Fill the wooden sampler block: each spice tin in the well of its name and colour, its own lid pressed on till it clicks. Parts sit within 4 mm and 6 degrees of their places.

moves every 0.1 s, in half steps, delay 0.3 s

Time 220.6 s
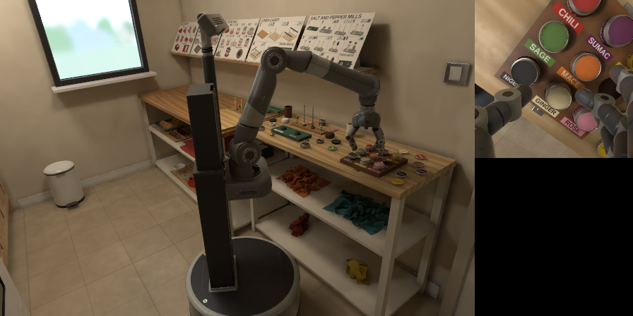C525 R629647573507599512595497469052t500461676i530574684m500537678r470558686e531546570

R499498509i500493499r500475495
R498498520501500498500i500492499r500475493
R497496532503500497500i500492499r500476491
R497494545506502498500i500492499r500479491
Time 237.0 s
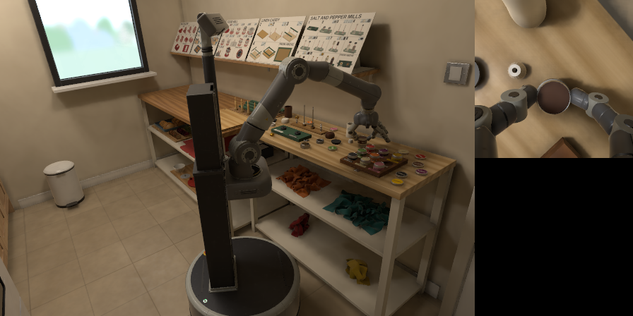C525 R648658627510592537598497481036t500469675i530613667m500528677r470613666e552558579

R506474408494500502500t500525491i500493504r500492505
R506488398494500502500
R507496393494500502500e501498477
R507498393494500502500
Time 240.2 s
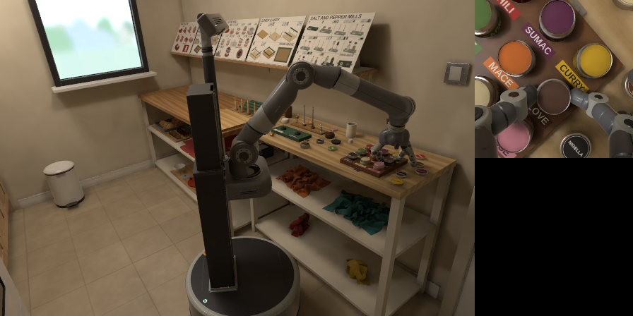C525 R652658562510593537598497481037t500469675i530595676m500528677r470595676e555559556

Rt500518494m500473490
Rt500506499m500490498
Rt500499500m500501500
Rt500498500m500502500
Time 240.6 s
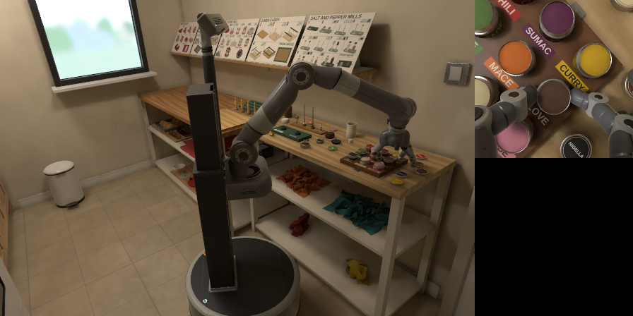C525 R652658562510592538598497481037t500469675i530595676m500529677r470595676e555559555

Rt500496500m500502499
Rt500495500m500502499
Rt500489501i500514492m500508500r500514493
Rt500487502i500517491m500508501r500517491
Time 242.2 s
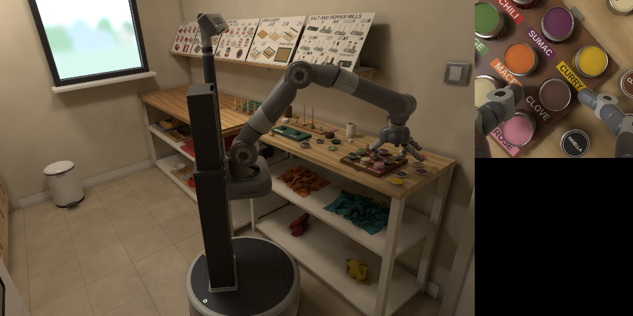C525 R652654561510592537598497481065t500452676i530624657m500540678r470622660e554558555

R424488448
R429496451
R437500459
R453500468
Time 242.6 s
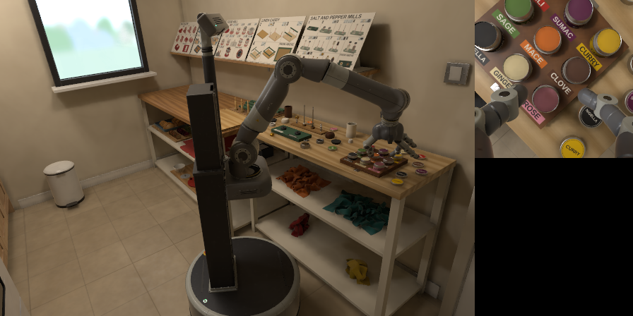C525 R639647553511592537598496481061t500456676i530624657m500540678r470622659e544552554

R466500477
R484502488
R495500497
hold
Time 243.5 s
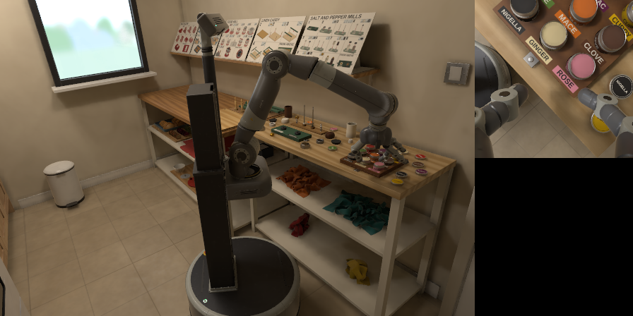C525 R625647544510592537598497481061t500456676i530624657m500540678r470622659e533547552

Rt500568480i500416512m500477505r500423514
Rt500547480m500486502r500451502
Rm500487499r500478499
Rt500525482i500491499m500484499r500484498
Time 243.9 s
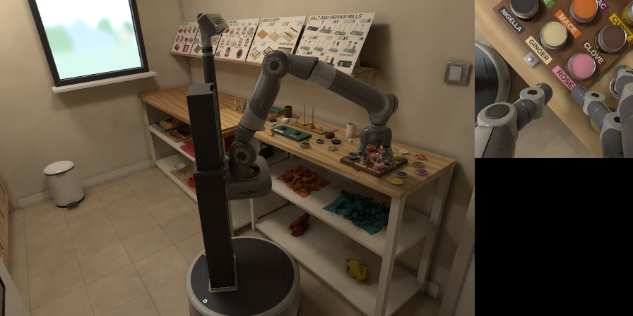C525 R625647544510592537598497481000t500509678i530548691m500526689r470554691e533547552

Rm500483499
R501498504t500520484r500492498
R502496512500502500500t500520483m500482500r500499500
R499494525502502499500t500520482m500482500r500500499
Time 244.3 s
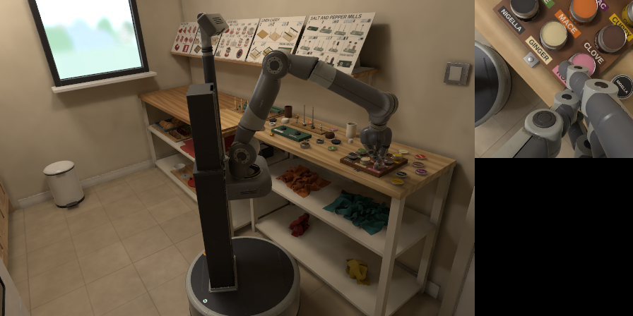C525 R625647544510592537598497481000t500524674i530513689m500540692r470517690e533547552

R499490538504504499500t500519482m500483500
R497488553504506499500t500519482m500484500
R493486567505506496500m500487500r500498499
R492486582507508496500t500522480r500498499
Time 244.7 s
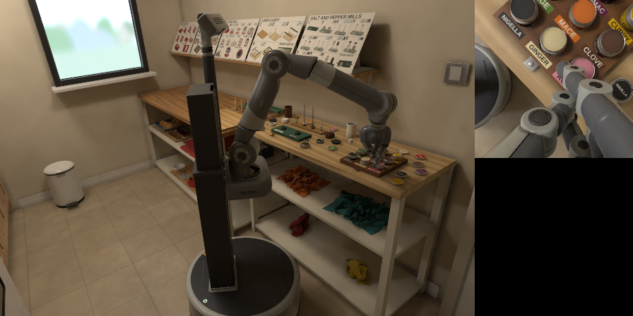C525 R625646547511592538598497479000t500524673i530511689m500542692r470512689e531546554

R491486595507512496500t500518484m500488500r500507501
R494488602507512496500t500519483
R495490606506512494500t500520483m500489500
R499494605506512494500t500519483m500489499r500510502
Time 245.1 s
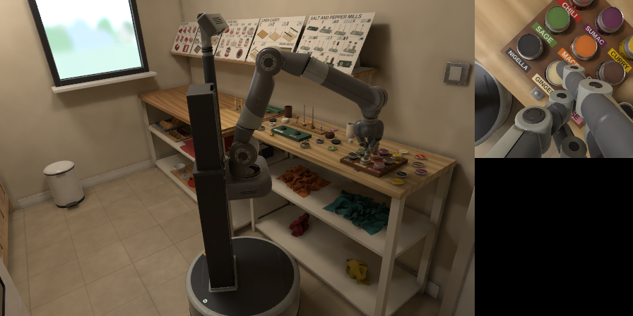C525 R624643561515590541597496474000t500524673i530511689m500542692r470501687e526544557

R501494606506510494500t500515487m500490499
R505496605504510493500t500515487m500488498
R505496605504512493500t500512489m500486498
R503496606506512492500m500485498
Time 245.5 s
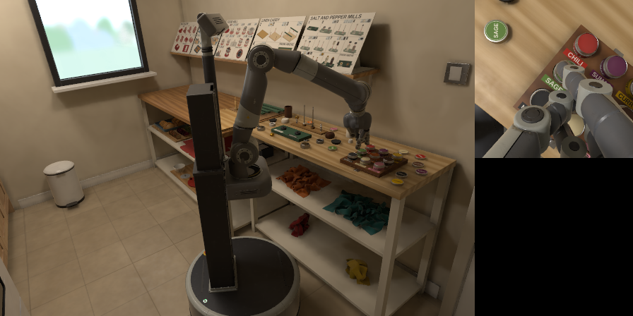C525 R624641584522587543594494465000t500524672i530511689m500542692r470503687e518541561

R502496604505514490500t500513488m500485499
R500496604505516490500t500511490m500483499
R495494606507518489500t500512489m500485500
R493494600507518488500t500513488
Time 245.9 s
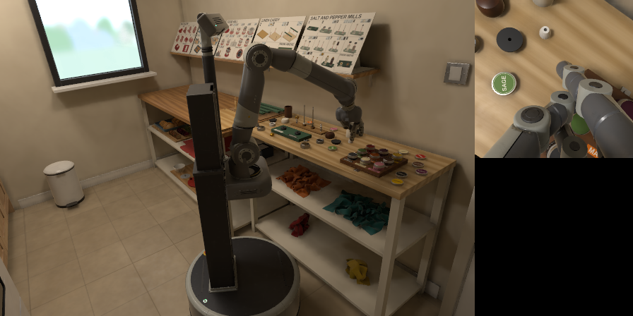C525 R625640608530585544590490457000t500527669i530511689m500540690r470504688e515541564

R491494595507518488500t500511489
R489494587507516489500t500512489
R489494574506514492500t500516485
R491494566504512493500t500515487
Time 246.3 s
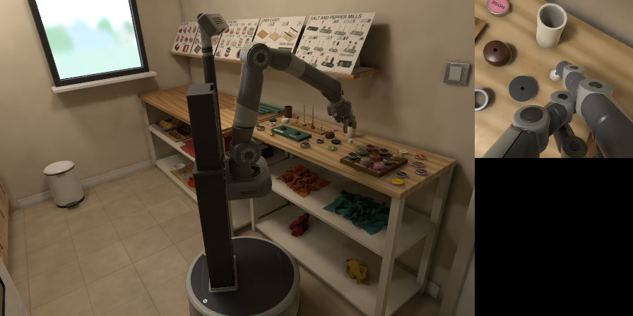C525 R624639631542580543582486445000t500527669i530511689m500541691r470504688e513541568

R491494561504512493500t500514488m500485499
R491494561504510493500t500514489
R491494559505510494500t500512491
R493494559505510494500t500513489
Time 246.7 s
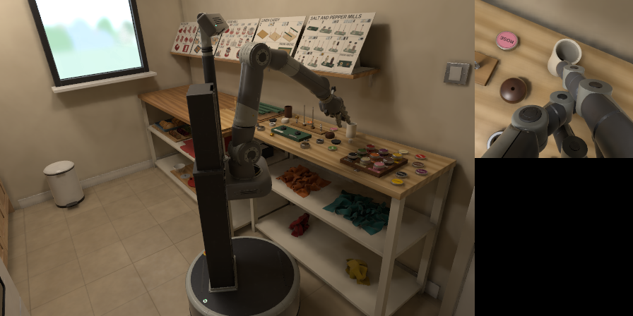C525 R622638650553575540574482435000t500526669i530511689m500540691r470504688e513541573

R491494559504510493500t500516485
R490492564504510493500t500512489
R489492566505512494500t500513487
R491492572503512495500t500515486
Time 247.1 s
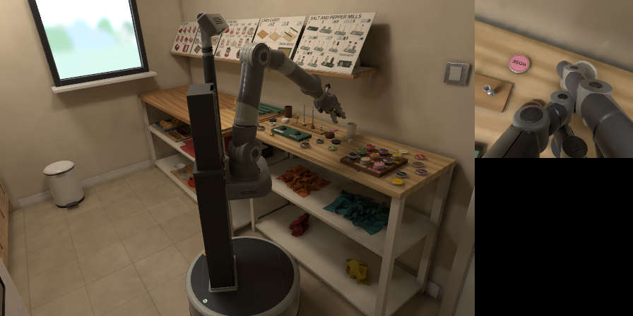C525 R620636662558571539569481430000t500526669i530511689m500540691r470504688e513542578

R487490588503514491500t500511490
R484490599503516491500t500512490
R480492606503518491500t500513489
R481494604503518491500t500516487m500485499
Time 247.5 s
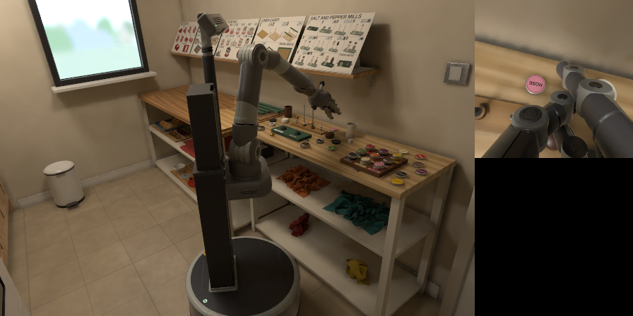C525 R618634679565567535561480424000t500527668i530511689m500541691r470504688e511545593

R480496606501518491500t500512491m500485498
R480498606502520493500t500514489
R478506605500522494500t500513489m500484498
R473518598500526494500t500510491m500484499
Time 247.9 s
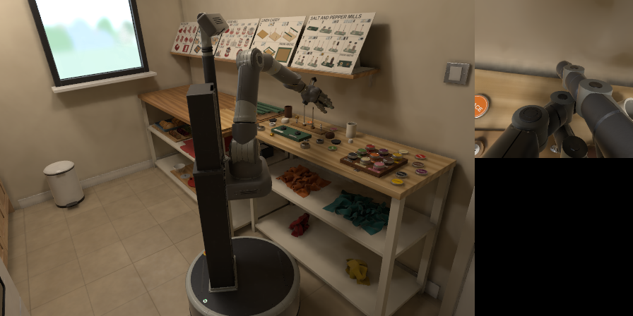C525 R614633703574562527549478416000t500527668i530511689m500541691r470504688e508555613

R470542580498528494500t500510490m500481499
R467560558497528497500t500511489m500484500
R467566529498522499500t500512488
R471562507499514498500t500511490m500483500
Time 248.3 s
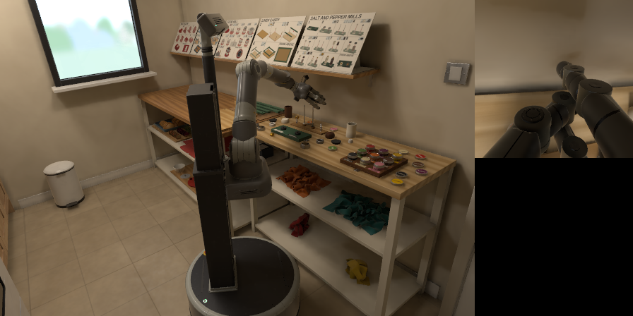C525 R608635725580559512532476408000t500528668i530511689m500541690r470504688e506573635

R480544498500508500500t500512489m500484499
R487528498m500485499
R493514498500502500500t500511491
Rt500512490
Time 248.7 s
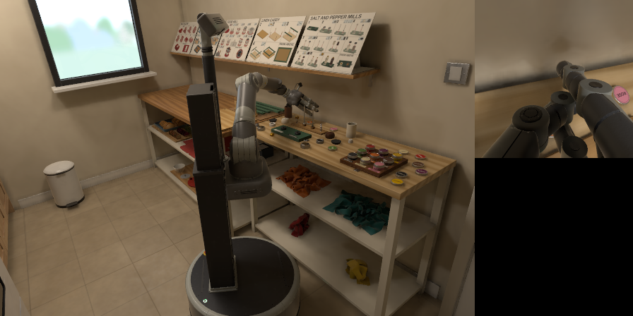C525 R602649730581558499517474405000t500527668i530511689m500541691r470504688e504586644

Rm500484499
Rt500515487m500485499
Rt500511491m500484498
Rt500512491m500485498
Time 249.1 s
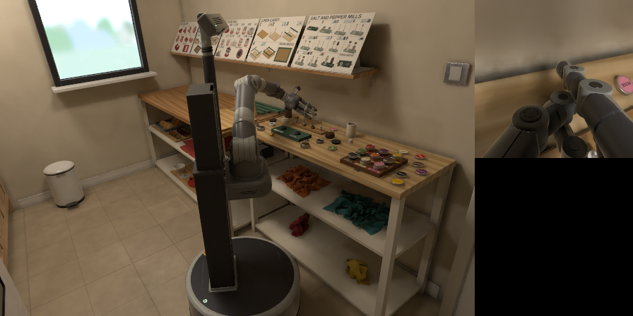C525 R600652730581558498516474405000t500527668i530511689m500541690r470504688e503586645

R502506499t500512490m500483498
R502512499t500510491m500485499
R500516500t500511490m500485500
R499514498t500514487
R499512498t500513488m500484500
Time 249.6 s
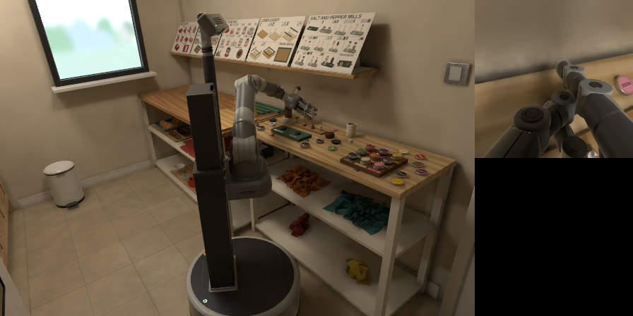C525 R601653730581558498516474405000t500529667i530511689m500541690r470504688e503587645

R500512500t500510491m500482499
R500508506t500511490m500483499
R502506514t500510491r500508501
R507506529t500514488m500484499r500507501
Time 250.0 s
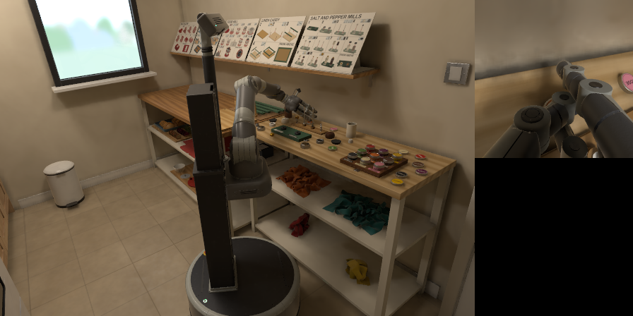C525 R601655730581558498516474405000t500529667i530511689m500543690r470504688e503587646

R510504545t500510491m500483498r500507500
R509504543t500509492m500484498r500507500
R508504533t500512491m500482498r500505499
R504502520t500509492m500484499
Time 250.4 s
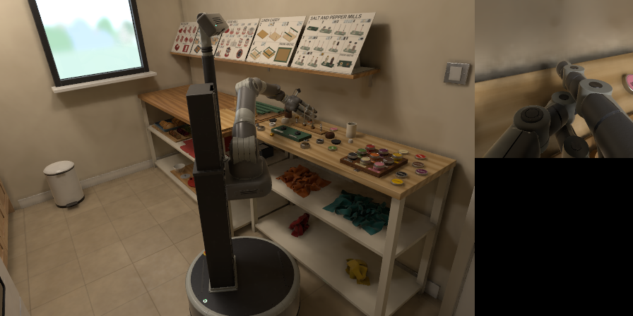C525 R601656734581558497516474405000t500529667i530511689m500542690r470508689e506595649

R502498508t500511491r500496498
R502492501t500509492m500484500r500497500
R502482499m500484500r500497500
R500474500t500511489m500484500r500498501
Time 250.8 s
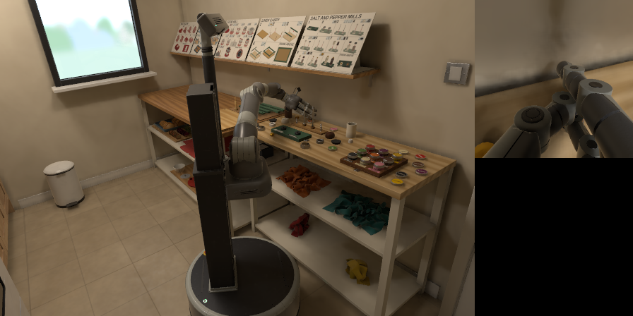C525 R602656740581558497516474405000t500529667i530511689m500541690r470517689e509601652

R498466501t500512489r500497500
R500474500t500509491m500483499r500498500
Rt500510491m500484499
Rt500512490m500483499
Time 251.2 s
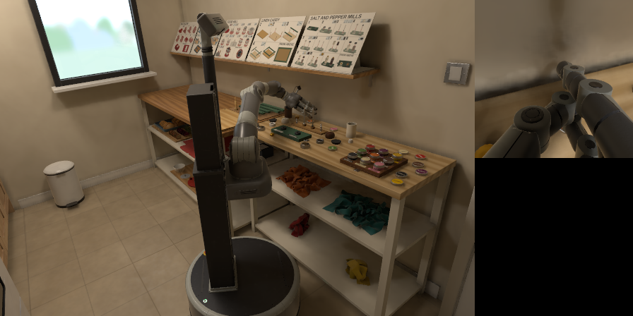C525 R603653740581558498516474405000t500528667i530511689m500542690r470513689e510600651

Rt500511492m500484499
Rt500512490m500483498
Rt500510492m500484498
R499496498t500511491m500483498
R499490496500498500500t500509493m500484499
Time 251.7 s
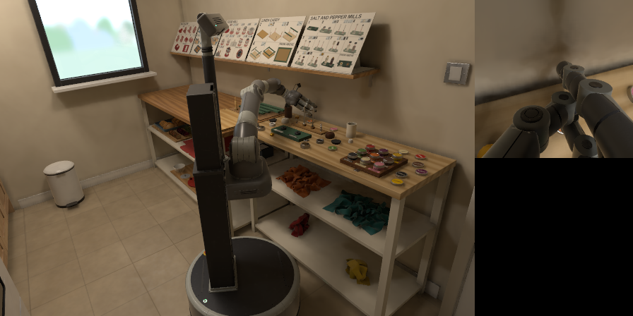C525 R603649740581558498516474405000t500529667i530511689m500542690r470511689e510599651

R498482492501496498500t500511490
R498472488501494498500t500513488m500484500
R504462478501492498500t500511490m500484500
R516454462503490497500t500508492
R524450447503488497500t500511490m500481499
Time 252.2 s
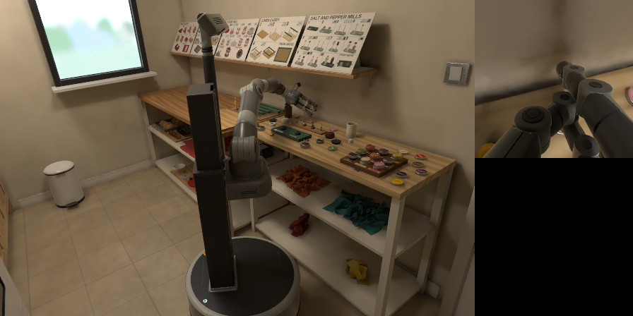C525 R602647739582558500518474405000t500529667i530511689m500542690r470511689e507594648

R535452429501482502500t500510492m500483499
R541462416499478504500t500511491m500482498
R543474409500476508500t500509493m500484498
R537492409499474511500t500511491m500482498
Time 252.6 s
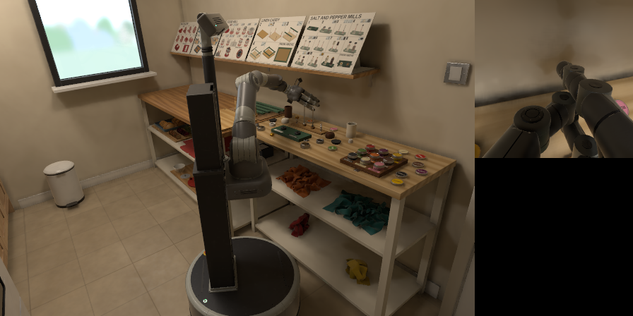C525 R606637730583556508526475407000t500529667i530511689m500542690r470511689e505575636

R536512412498472513500t500512490m500484499
R538530417496474516500t500513488
R539544428496474520500t500510490m500484500
R538550438494476521500t500510491m500481499e561484448
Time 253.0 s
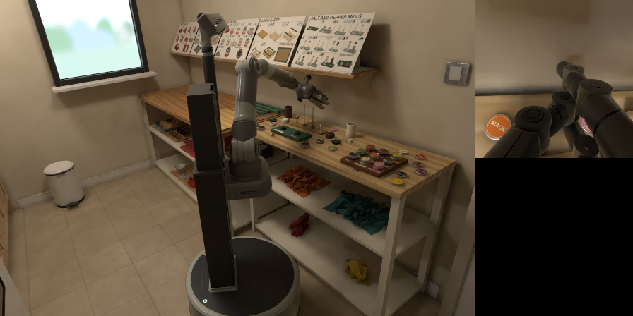C525 R614632713577560521542477412000t500529667i530511689m500542690r470511689e507560621

R534550452493480519500
R526550469495484516500t500509492m500483499
R519544482495490512500t500511491
R510532491494494508500t500508493m500481498
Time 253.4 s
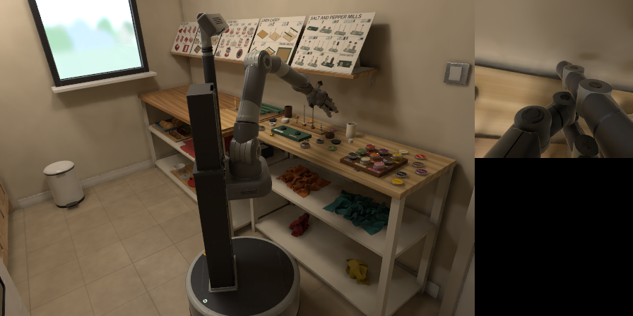C525 R623643696562571534563481425000t500529667i530511689m500543690r470511689e522553605

R501516498t500511491m500483498
hold
Rt500509492m500484499
Rt500510492
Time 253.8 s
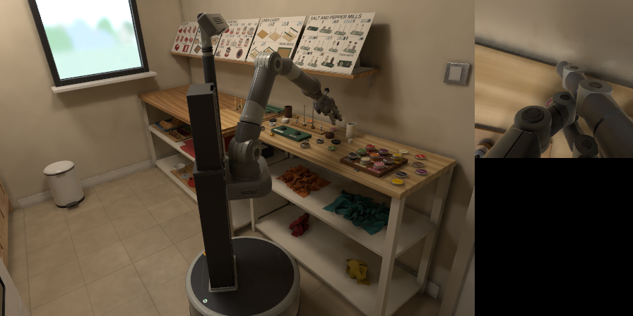C525 R626651693554577535569483430000t500529667i530511689m500542690r470511689e529555603

R502502499t500512488
R502510499t500510491m500483500
R500516500
R500514500t500509492
R500512500t500508493m500482499
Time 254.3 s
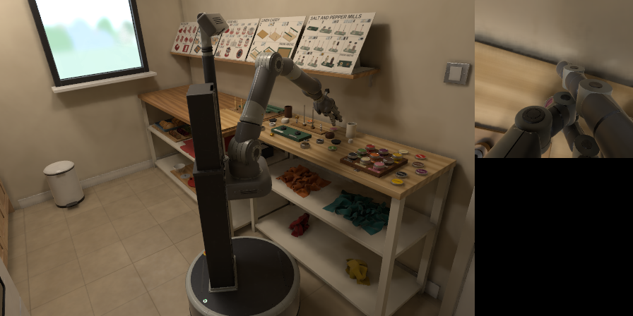C525 R627652692553577535569483430000t500531666i530511689m500543689r470511689e529555604

R499512498t500510492m500481498
R499510496t500508493
R500508487t500511491m500484498
R505508469m500484499
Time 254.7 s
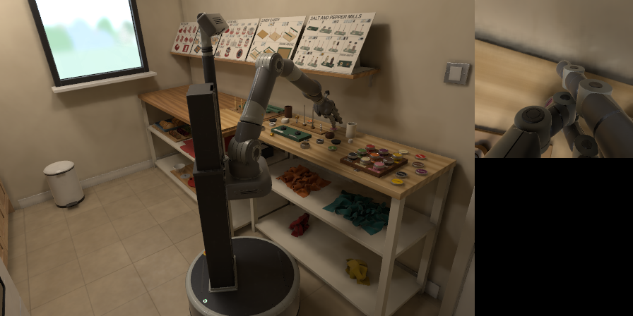C525 R627655692553577535569483430000t500530667i530511689m500543690r470511689e530556605

R510508449501500502500t500508493
R510508438m500483500
R510508445
R505508463m500483499
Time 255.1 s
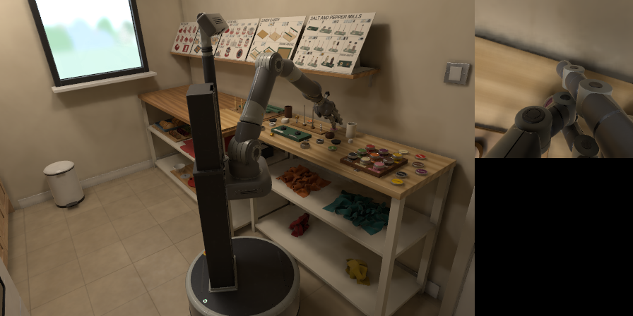C525 R627655689554577535570483430000t500530666i530511689m500543689r470508688e529554601

R504504480m500481498r500505502
R501500491m500483499r500506502
R501492498r500507502
R500482500r500506501
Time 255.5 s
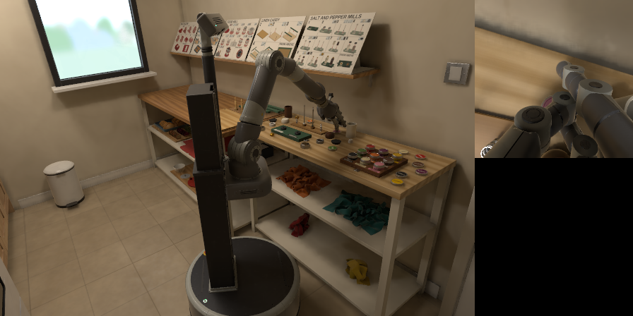C525 R629655679553577536570484430000t500529667i530511689m500542690r470507688e530552596

R500470500m500481498r500501500
R500468500m500483499r500498499
R500482500r500497499
R500496500
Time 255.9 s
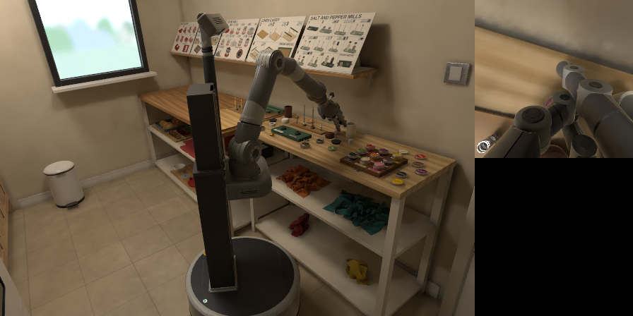C525 R629653679553577535570484430000t500529667i530511689m500542690r470515690e529551595

Rm500483499
hold
Rm500484499
Rm500481498
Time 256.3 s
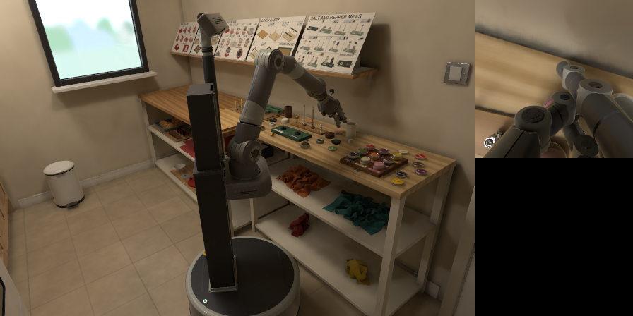C525 R629649679553577535570484430000t500529667i530511689m500542690r470512689e528550594

Rt500509493m500483498
R499500498m500484499
R501502498
R501500498m500484500
Rt500508492
Rm500480499
R500494500t500508493m500482499
R500486500m500482498
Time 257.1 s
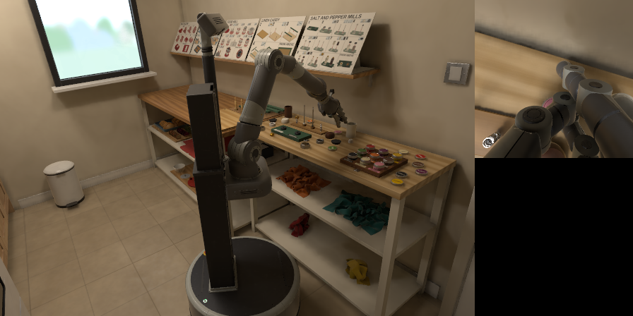C525 R629649678553577535570484430000t500530667i530511689m500543690r470512689e529550594

R489484493m500484499
R476486484t500510492m500484498
R461488474t500512490m500484499
R448492466t500509492
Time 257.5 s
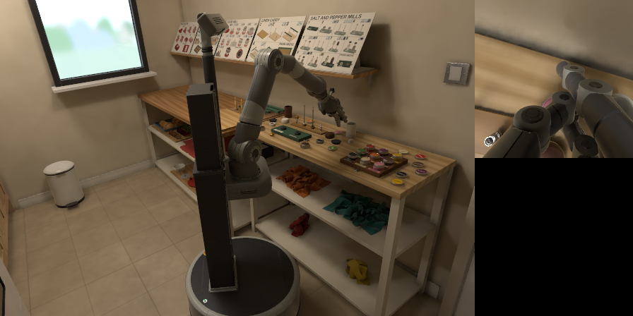C525 R629647678553577535570484430000t500529667i530511689m500541690r470512689e528550593

R437496457m500484500
R429500451
R431504452t500508493m500483499
R440510460m500481498
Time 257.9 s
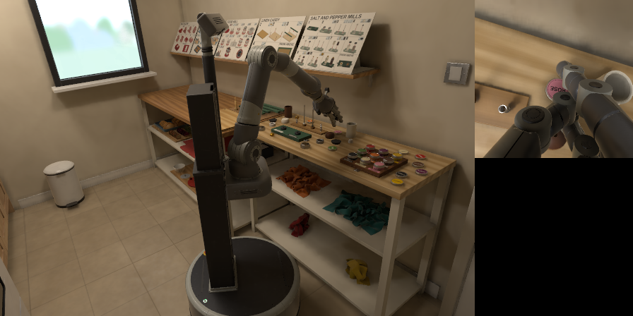C525 R619645672553577535570484430000t500530666i530511689m500543690r470512689e521546588

R456516472m500483499
R471520482t500509493m500483499
R486516490m500484499
R495508497
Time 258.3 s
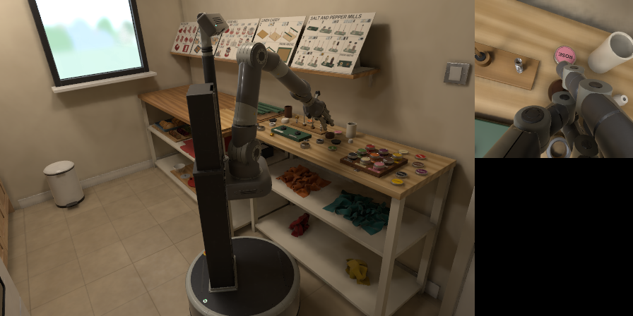C525 R605647662553577536570484430000t500529667i530511689m500542690r470512689e510541578

Rt500509494m500484498
Rt500509493m500481497
Rt500508493m500481498
Rt500498501i500508501m500488500r500510502
Rt500462518i500542501m500509501r500542502
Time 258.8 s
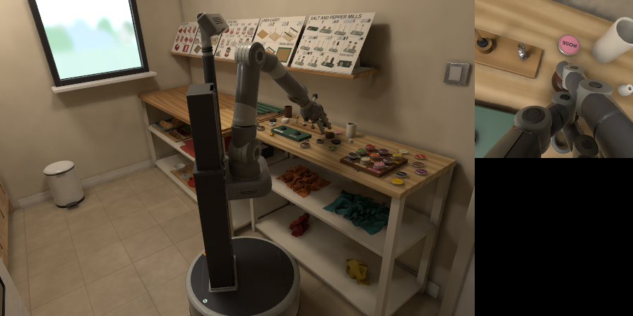C525 R602649660553577535570484430000t500530667i530511689m500542690r470512689e508541577

Rt500421522i500576491m500536496r500575491
Rt500386506i500594473m500551488r500592473
Rt500403492i500575467m500542488r500574467
Rt500440485m500521491r500543474
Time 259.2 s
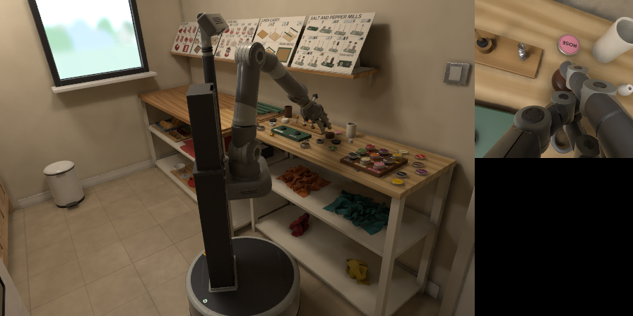C525 R602649660553577535570484430008t500514676i530534691m500546690r470536692e508541577

Rt500472490m500510495
Rt500490496i500507494m500504497r500508493
Rt500498499m500502497
R497498505t500510501m500494497
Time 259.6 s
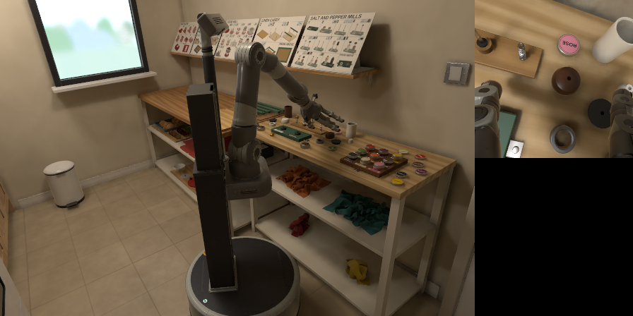C525 R602649660553577535570484430151t500415680i530618663m500589681r470617664e508541577

R493496512500502500500t500512500m500491497
R487492525498506501500
R479490536498508501500t500508499m500492499
R470490547498508501500t500508499m500490499
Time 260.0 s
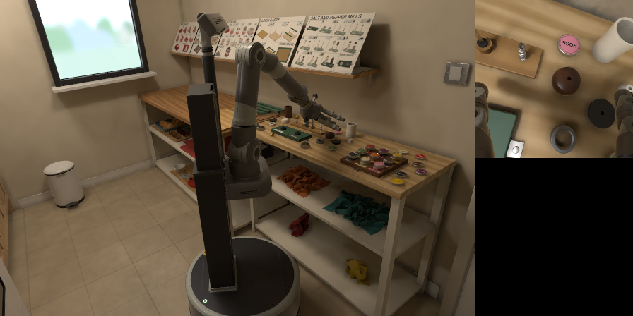C525 R602649661553577535569484430148t500412677i530624657m500583680r470623658e508541577

R464488559498510501500t500508500m500489500
R455488572498508501500t500508500m500489500
R447486581498504501500t500507500m500488500
R442484585499502502500t500507500m500488500
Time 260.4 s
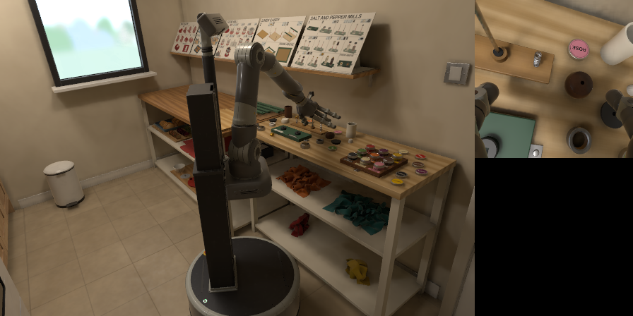C525 R597647668554578531566483427129t500421676i530625657m500574678r470623658e508541580

R442482585499500504500t500507500m500488500
R445480586501498504500t500508499m500488500
R447478587t500509499m500488496
R452478588503496503500t500509500m500488491
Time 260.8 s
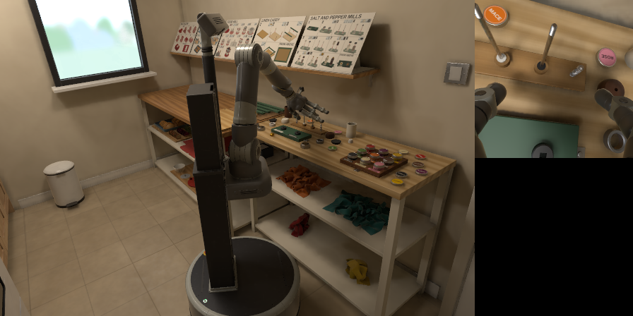C525 R584644688555579528563483424104t500431676i530625657m500558678r470623658e507544591

R457478591503494503500t500510500
R463482593502494501500t500510500m500495492
R467488596504492501500t500510500m500496493
R471498599505490503500t500511493
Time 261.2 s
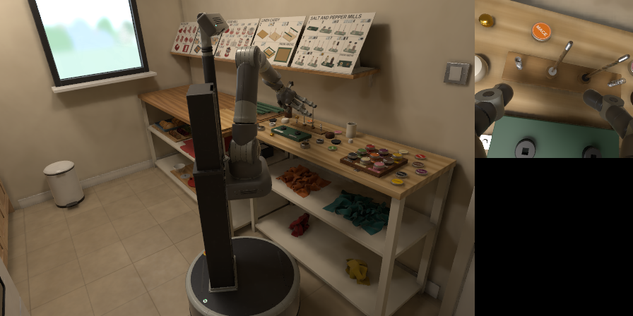C525 R573639707552580530565486425078t500440676i530625657m500542672r470623658e507548601

R477508597505490503500t500512489
R495522587505486503500t500510490m500498499
R514534573506478505500t500510500i500497502m500487496r500499501
R547540544508472506500t500498502i500500499m500501500r500501499
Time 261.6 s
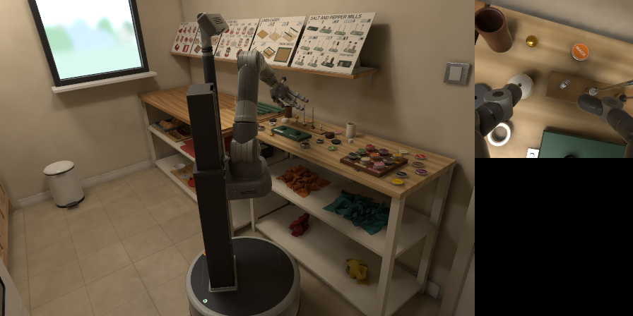C525 R566637726549580533568488428063t500451675i530625657m500537664r470623658e509553611

R574542515510472505500t500500495i500501499r500502498
R590540493511484507500
R593538482509500508500
R582534481504514505500r500503497
